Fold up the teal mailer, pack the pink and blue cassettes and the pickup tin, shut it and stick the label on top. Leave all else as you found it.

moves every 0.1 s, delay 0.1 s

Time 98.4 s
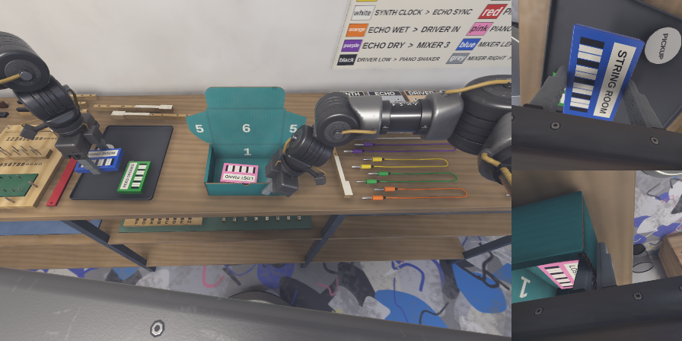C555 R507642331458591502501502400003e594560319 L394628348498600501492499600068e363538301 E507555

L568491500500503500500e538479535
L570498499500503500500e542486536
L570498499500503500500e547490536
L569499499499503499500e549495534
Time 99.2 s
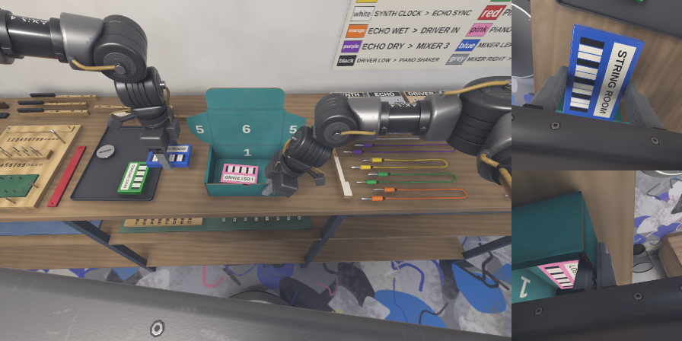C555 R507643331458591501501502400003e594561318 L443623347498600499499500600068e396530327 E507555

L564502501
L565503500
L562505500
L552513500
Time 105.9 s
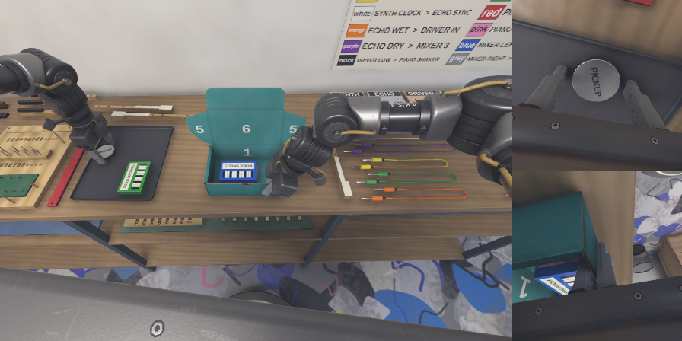C555 R507642331458591502501502400003e594561318 L377647370498600500499500600068e376550316 E507555

L501499500500500500493
hold
L500500500500500500493
L500500500
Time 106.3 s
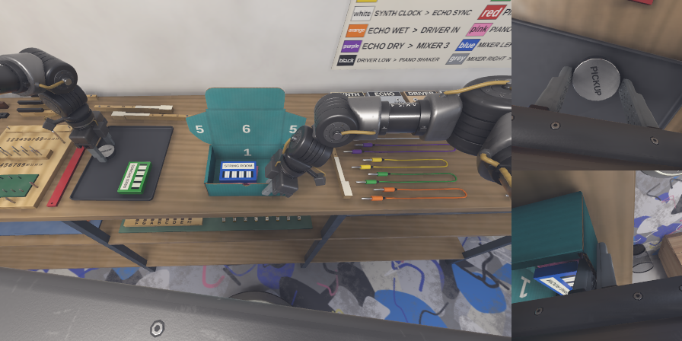C555 R507642331458591502501502400003e594561318 L378647370498600500499500600056e376550316 E507555

L500500500500500500493
hold
L500500500500500500493
L500500500500500500504
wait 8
L500483499
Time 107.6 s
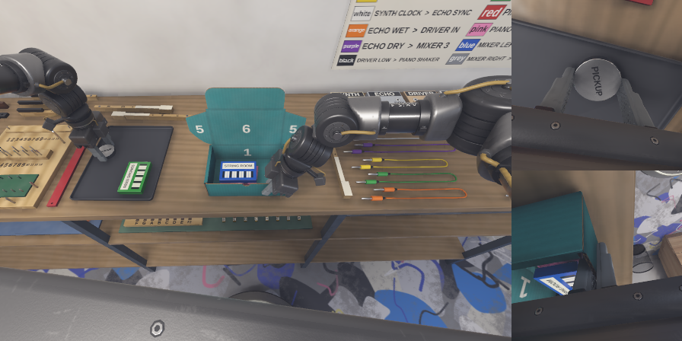C555 R507642331458591502501502400003e594561318 L378647370498600500499500600054e376550316 E507555

L503466498
L519454493
L538454487
L551460482
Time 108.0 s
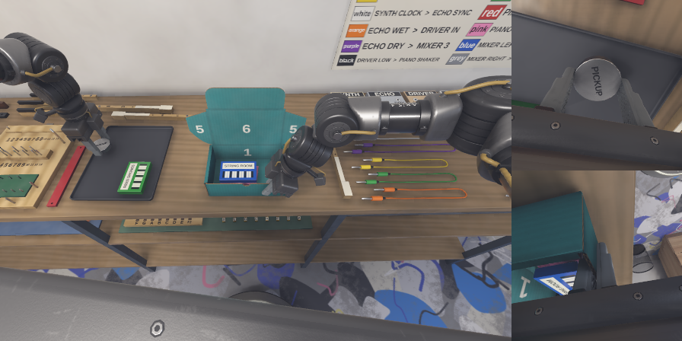C555 R508642331458591501501502400003e594561318 L380637369498600500499500600054e374544313 E507555

L556469480e503475499
L561482478e509480505
L565491476e515486511
L567497475e520491515
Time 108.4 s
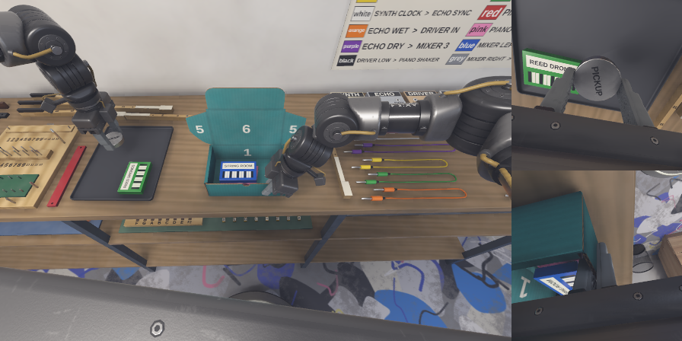C555 R507643331458591501501502400003e594561318 L401624362498600501499499600054e374535312 E507555

L568499475e527488519
L568499474e531490521
L567499475e536492523
L567500482e542496525
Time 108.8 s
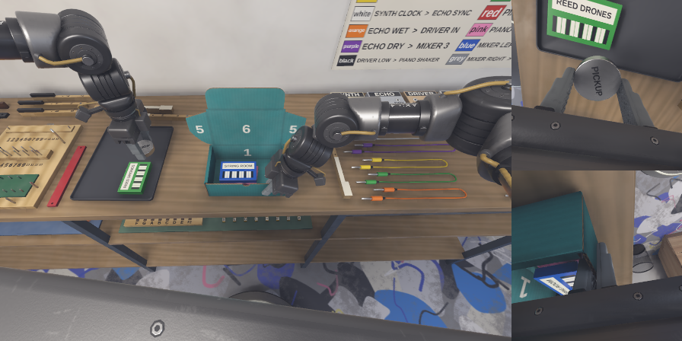C555 R507643331458591501501502400003e594561318 L426623353497600500499500600054e383531319 E507555

L567502490e550499527
L567503496e555501526
L566503498e557502523
L566502500e558503519
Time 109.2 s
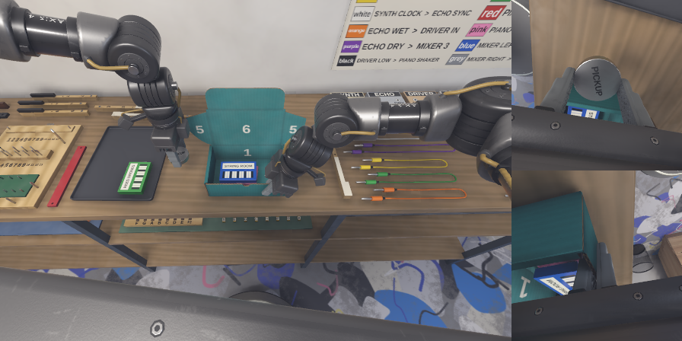C555 R507643331458591501501502400003e594561318 L452624348498600500499500600054e401530329 E507555

L565503500e559505516
L562508500e557507512
L554514500
L539524500
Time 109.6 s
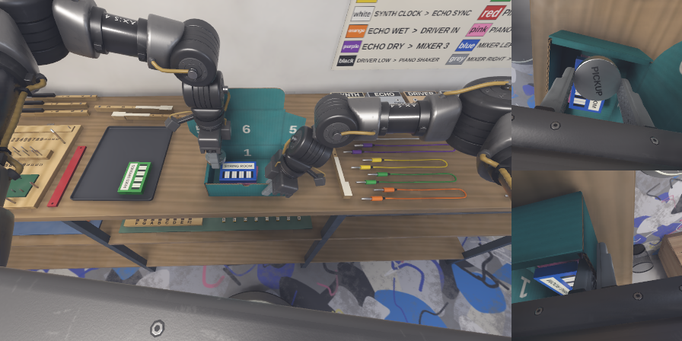C555 R507643331458591501501502400003e594561318 L477625348498600500499500600054e424532336 E507555

L525531501
L511530500
L503524500
L500512500
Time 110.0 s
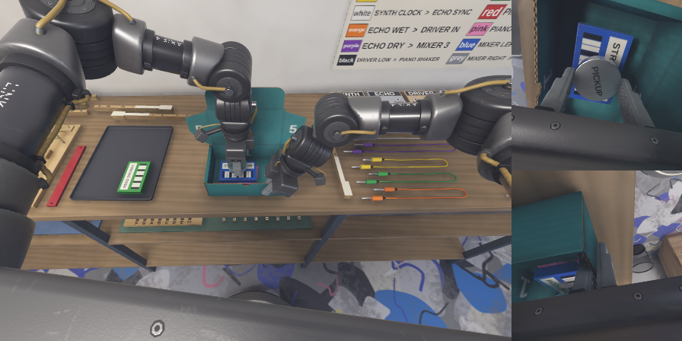C555 R507642331458591501501502400003e594561318 L488635348498600499499501600054e436539338 E507555

L500505500
L500500500
hold
hold
L500500500500500500515
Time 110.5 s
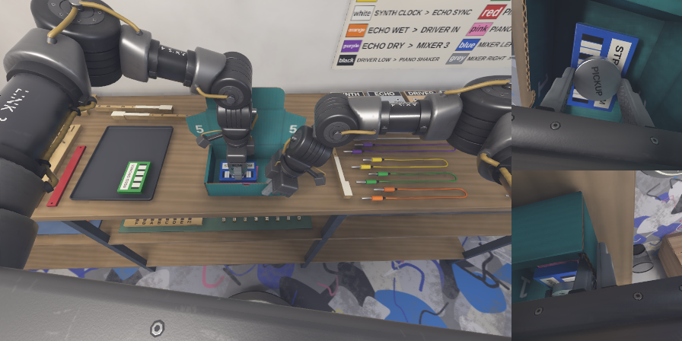C555 R507642331458591501501502400003e594561318 L488639348498600500499500600054e436542338 E507555

hold
hold
hold
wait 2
L499489500
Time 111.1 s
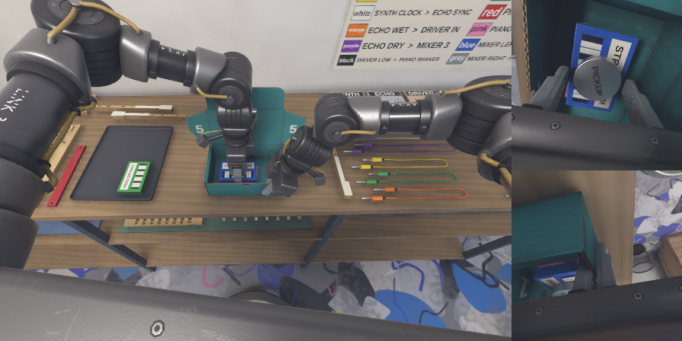C555 R507642331458591501501502400003e594561318 L488639348498600500499500600069e437542338 E507555

L497471500
L486459501e482469496
L470461500e468467493
L459464501500500495481e446473489
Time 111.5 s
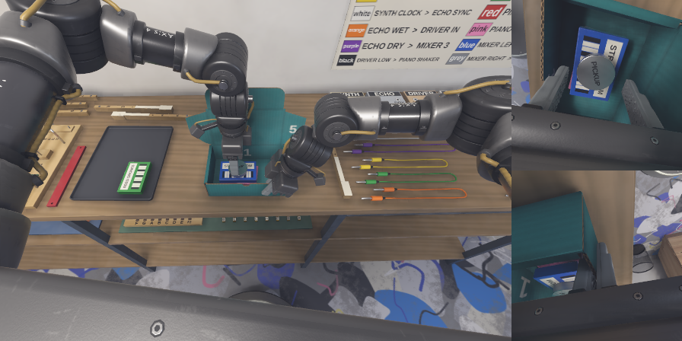C555 R507643331458591501501502400003e594561318 L485628348498600500499500600069e433536337 E507555

L458465503499500487500
L463462506500500478500
L466461506500500473500
L468458507500500471500
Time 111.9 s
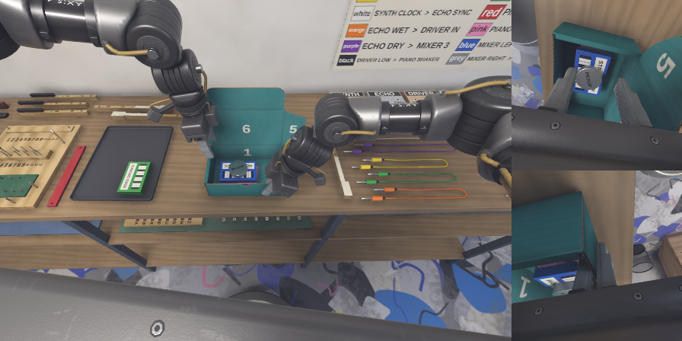C555 R507642331458591501501502400003e594561318 L471615349514599500499500600050e407528331 E507555

L469458507499500470500
L469457508500500470500
L468457508500500470500
L480462514499500469500
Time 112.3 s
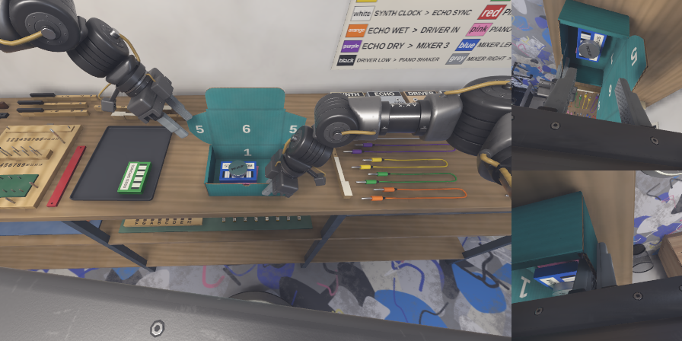C555 R507642331458591501501502400003e594561318 L458597352555583501499500600050e375533313 E507555

L499472526497499467500e480523483
L517483536496499466500
L525489539496499467500
L529496531497499474500
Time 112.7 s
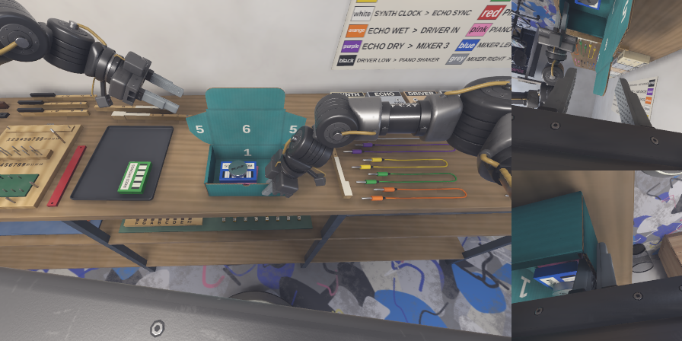C555 R507642331458591502501502400003e594561319 L456587360582557499499503600050e365541304 E507555

L534505516498499486500
L540512505
L543515500
L534513499500500500460
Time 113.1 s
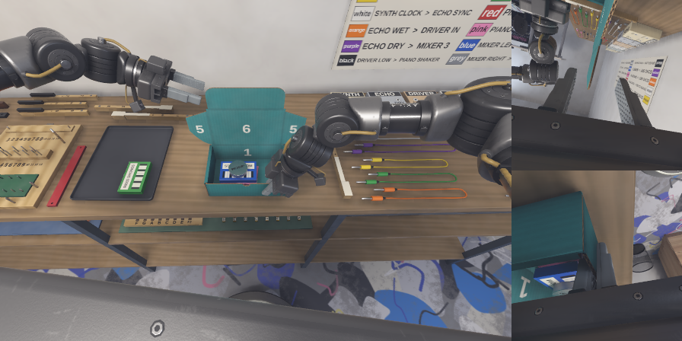C555 R507642331458591501501502400003e594561318 L470588368593536499499506600050e370552310 E507555

L518507499500500500460
L505502500500500500460
L500500500500499500466
hold
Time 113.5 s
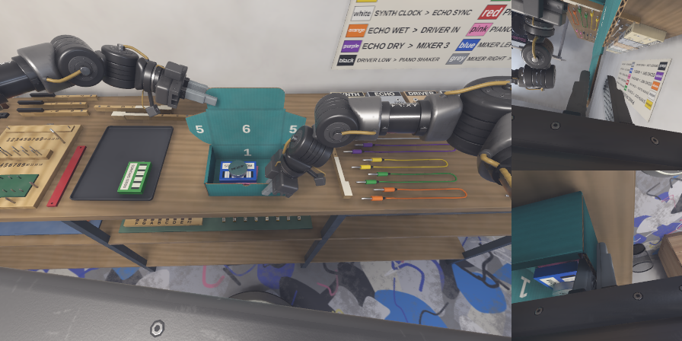C555 R507642331458591501501502400003e594561318 L477590368593536498500506600012e374554314 E507555

L501500500500500500500
hold
hold
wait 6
L500501496515500500500
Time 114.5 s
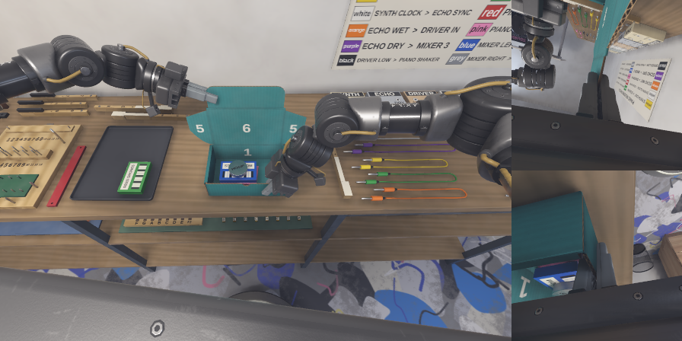C555 R507642331458591502501502400003e594561318 L477590368593536499499505600002e374555314 E507555

L500502492530500500500e484498484
L500503489539500500500e481503481
L500505489541500500500e482506481
L500506491542499500500
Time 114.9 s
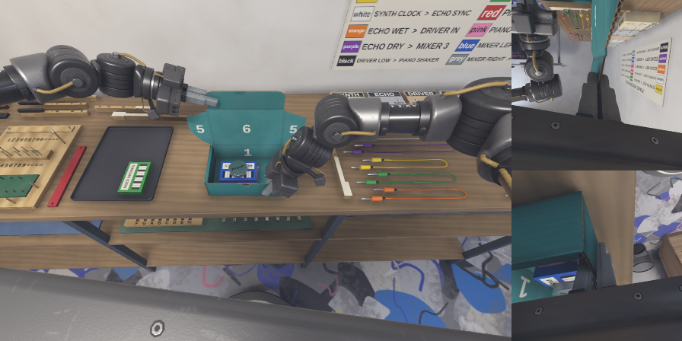C555 R507643331458591502500502400003e594561318 L477591365593535509500475597002e370555310 E507555

L500508493541499500500
L500509493541499500500
L500510494541500500500
L500511495541500500500
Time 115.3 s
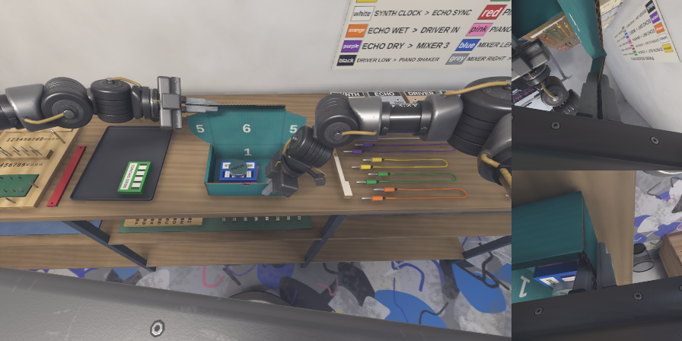C555 R507642331458591502500502400003e594561318 L477592362593525527499428569002e365559303 E507555

L500512496541500500500e500522494
L500513498541500500500e503522497
L500513499540500501500
L500513501539500501500
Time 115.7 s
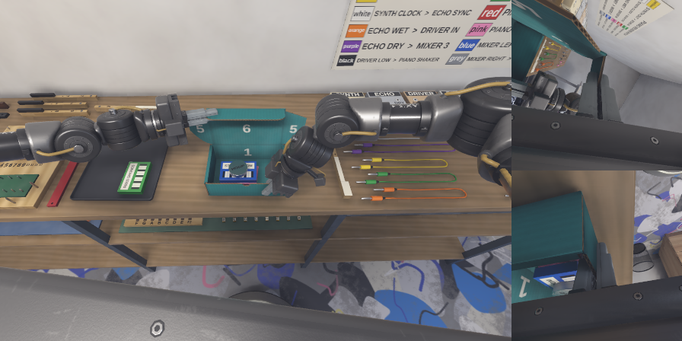C555 R507643331458591502500502400003e594561318 L477596360593507536499402520002e364568300 E507555

L500513502540500501500
L500513504541499500500
L500512504538499500500
L500509503525499500500
